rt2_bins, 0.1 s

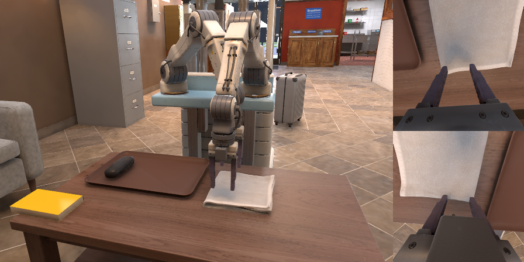R 598 137 71, 0 0 -100, 0 -100 0, 50. L 759 140 69, -1 0 -100, -1 100 0, 50. Camera 1528 287 500, -91 -27 -31, -28 96 -2

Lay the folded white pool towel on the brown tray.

0 128 128 119 132 128 128 97 128 128 119 128 128 127 99
